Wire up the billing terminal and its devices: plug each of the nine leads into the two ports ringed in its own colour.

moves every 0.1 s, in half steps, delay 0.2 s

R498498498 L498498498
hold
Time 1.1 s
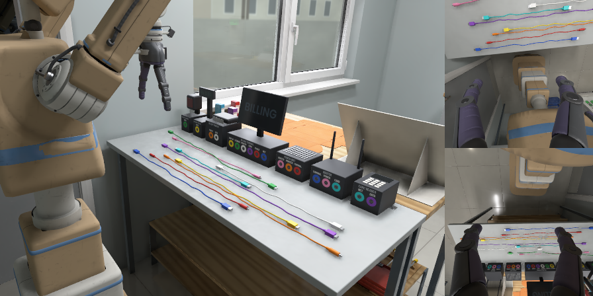C521 R453554474500600500440500580126t500426646i500574647e473477421 L439546546500600500560500420126t500575646i500426647e380476545

L496498500
L496498500
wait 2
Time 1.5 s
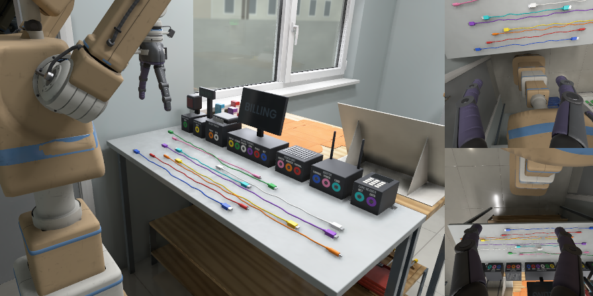C521 R453554474500600500440500580126t500426646i500574647e473477421 L439546546499600500560500420126t500575646i500426647e380476544

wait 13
R496494500e505502507 L498494498
R496482500e515500513 L496482498e502486498
R498468500e520492518 L496468500e500470498
R498456498e518482518 L498456500e503460494
R498446498e512474517 L498446498e503454488
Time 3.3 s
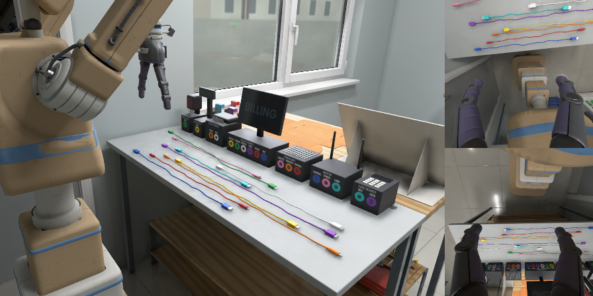C521 R453550474500600500440500580126t500426646i500574647e475477423 L439543546499600500560500420126t500575646i500426647e380472544

R498448498e509470515 L496448498e503456490
R496452500e505466511 L496452500e503458494
R496456500e501462506 L498456500e504460496
R498458500e500462504 L498456498e504460496
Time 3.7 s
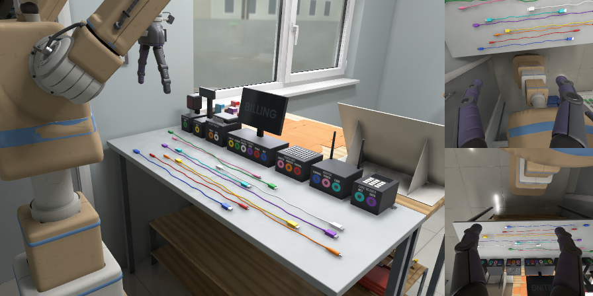C521 R453539474499600500440500580126t500426646i500574647e477470425 L439532546499600500560501420126t500575646i500426647e380462542

R498460500e500462502 L498460498e504462498
R496460498e500462502 L496460498e504462500
R496458498e500460502 L496458500e502462498
R498458498e500462502 L498460500e502462498
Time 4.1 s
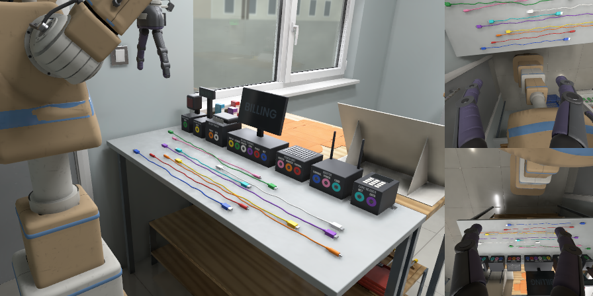C521 R453530474500600500440500580126t500426646i500574647e477461426 L439523546499600500560500420126t500575646i500426647e380453542

R498466500e504464502 L498466498e504462502
R498482500e508478505 L496480498e503474508
hold
L498498500
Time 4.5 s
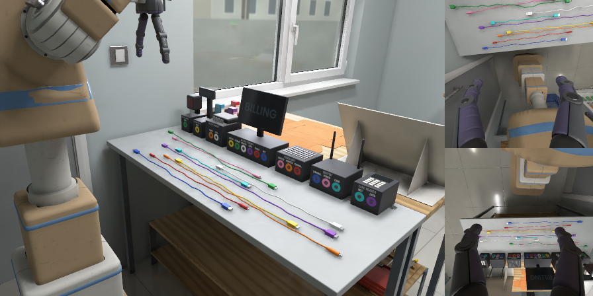C521 R453524474500600500440500580126t500426646i500574647e478454426 L439516546499600500560501420126t500575646i500426647e380445543

hold
hold
R496496498
R500500500502500500500t500512500i500488500 L498504502500496498500t500488500i500512500
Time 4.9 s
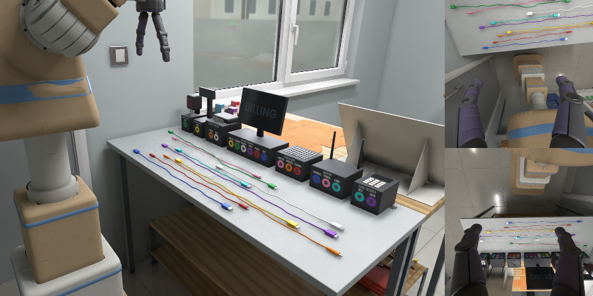C521 R453524474500600500440500580126t500426646i500574647e478454426 L439516546499600500560500420126t500575646i500426647e380445543

R508506503506500503500e509506489 L499516510498492498500
R521516510510500505500t500511499i500489499e519510474 L502536520496482496500t500489500i500511500
R535528515515500509500t500507499i500490499e530520463 L507562529495468491500t500493499i500510499
R547542518523500512500t500506500i500489500e548542454 L511586531489454487500t500494500i500511500
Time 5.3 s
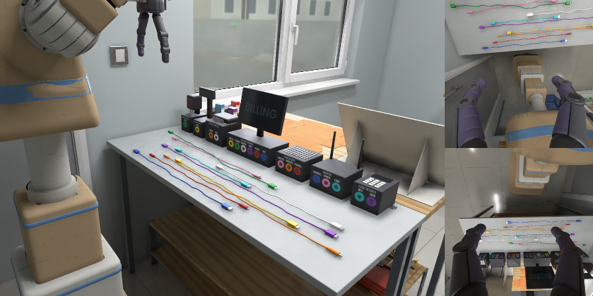C521 R454525475498600503440497580109t500437646i500562647e480455423 L439519548501600499564499423110t500563646i500437647e380447548

R556556521529502513500t500505500i500488500 L514610527483442484500t500495500i500511500
R560566522531506511500t500506500i500488498 L516616518480434482500t500494500i500512499
R558574519533510507500t500507500i500488494 L515616507478430480500t500493500i500512495
R553576517534514503500t500508500i500487488 L512608501480430480500t500492500i500512490
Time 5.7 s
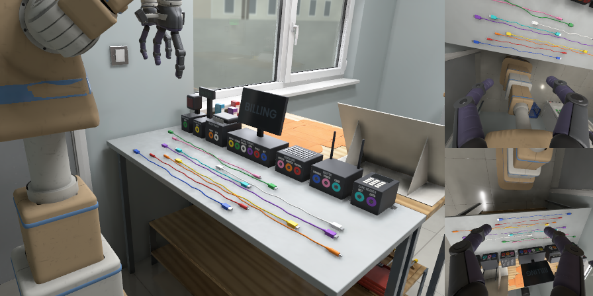C521 R467538481488597523443475578085t500445646i500548646e492467413 L443544554514599491589484458087t500555646i500451647e378462568

R547578516532516501500t500508499i500487486 L508602497480430480500t500492500i500513486e487582555
R543578516528518497500t500508496i500489490 L506598497480430480500t500492497i500511489e488578543
R539576516527522492500t500508493i500490495 L506596501482428482500t500492493i500510493
R533568515525522490500t500509490i500491499 L504590504484430482500t500492490i500510498
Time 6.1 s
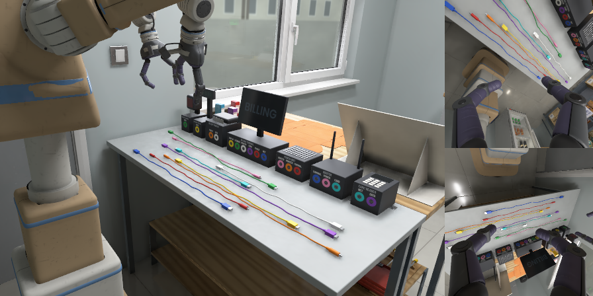C521 R477553485490590543451458576061t500454645i500532633e500485402 L446564554531594488595470506063t500546646i500467635e375480581

R529564513523524490500t500512488i500488500e507556487 L499588508486428481500t500488487i500513499
R525560510519526488500t500510491i500493500e506554497 L495584512488428479500t500490491i500511500
R521554508517526486500t500508495i500495500e506558501 L491578513490430477500t500492495i500505500
R520552504515526485500t500505499i500496500e504554504 L487572515492430473500t500495498i500503500
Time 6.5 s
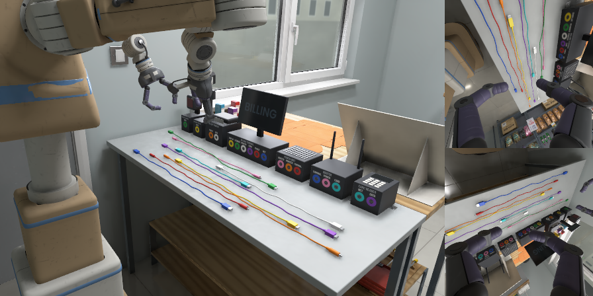C521 R485569489504581558461448576035t500468633i500520631e502498399 L448585556547588499573462557036t500533633i500480631e375497586

R518550502511528485500t500505500e501556514 L483564514495430471500t500495499
R514548499510530483500t500508500e502558520 L479556514497432470500t500495500
R513544495510530483500e498556520 L478544516497432468500t500493500i500501500
R509546489506530482500t500505500 L474536516497432466500t500494500
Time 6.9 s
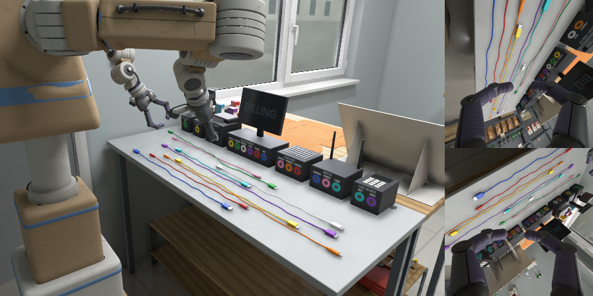C521 R491580490525574562471444578023t500475630i500516631e502510401 L445600560558578522526456586025t500525630i500484631e377515584

R507544487504532482500t500503500 L474524516497434464500t500495500
R503540486501534484500t500503500 L472516518497436466500t500496500
R497540486499534486500t500500499i500497498e463618527 L470514519497436468500t500500499i500503499
R495540486497534486500t500502500i500500499e436648502 L468510521495438471500t500499500i500501500
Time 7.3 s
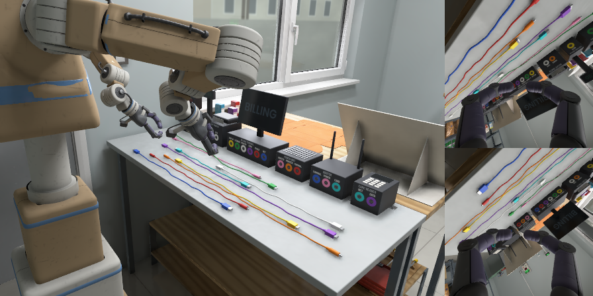C521 R494591487548568556483444581016t500482630i500515631e500524408 L440607564558564550470460587017t500518630i500485631e374535579

R500546478491540489500i500501500e421640491 L466508521494436473500t500499500i500499500
R501550472485546493500e422610501 L466510523492432473500i500499500
R503550472482548498500e426582515 L468512521488432475500t500499500
R508550477481546506500 L470516519484432478500
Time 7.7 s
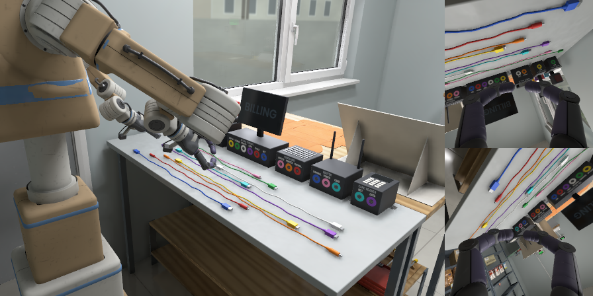C521 R494601482566565536503449586014t500484630i500515630e484553407 L433610570540557572425475561015t500517630i500485630e369549572

R512548483482546516500 L475520512480432480500
R511544487486544523500 L482524502476436482500
R509542491489540527500 L491526491470438481500
R504538496493536531500 L500528482464440481500
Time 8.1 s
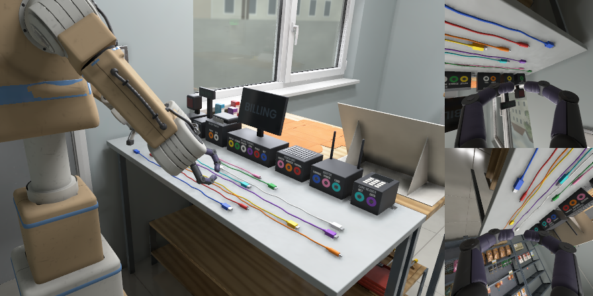C521 R497614476565576498542466584014t500484630i500515630e470566413 L426615573506565576401496510014t500516630i500485630e366560563

R496536504499536536500 L507530469460442480500
R485532509501532536500 L512530461457448482500
R477528510503526534500 L514528457459454484500
R473522512503520528500 L512524459465464487500
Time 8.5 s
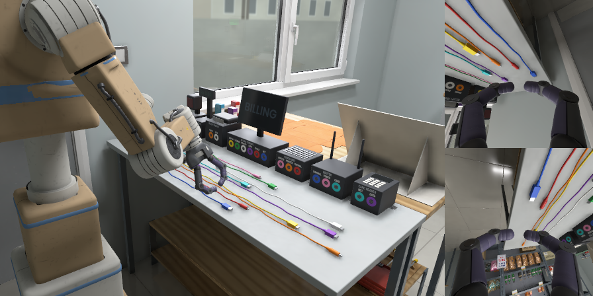C521 R495624476540590481570484570014t500484630i500515630e459570422 L427623567487586550406506466014t500516630i500485630e368568550

R471518509504516524500 L509522463471470489500
R475512508502510518500 L507516470478478494500
R482508504503506512500 L504508478486486497500
R490502501501504506500 L501504486492492497500
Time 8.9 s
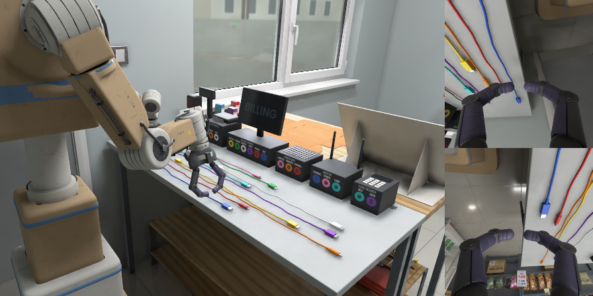C521 R490628478520596479579497561014t500484630i500515630e454571429 L429628559484595527417502445014t500516630i500485630e371571540

hold
R498498500
hold
hold
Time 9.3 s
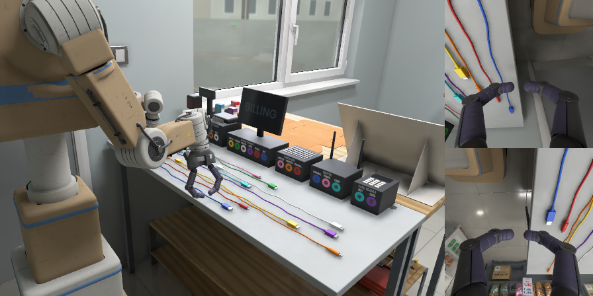C521 R488629479516597479581500559014t500484630i500515630e453571430 L430630556484597521420500440014t500516630i500485630e371571538

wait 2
R498494498 L498494500
hold
L498496498
hold
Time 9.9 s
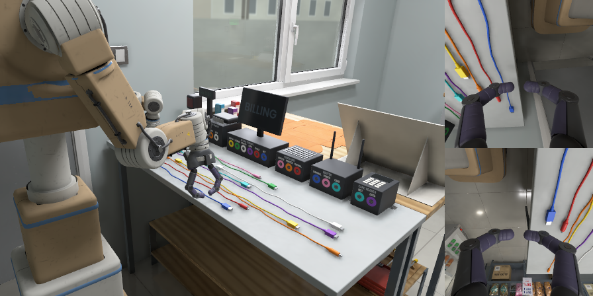C521 R488629479516596479581500559014t500484630i500515630e453571429 L430629557485597521420500440014t500516630i500485630e371571538

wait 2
B503501500
R498496498 B509503501
B516505503
B522507504
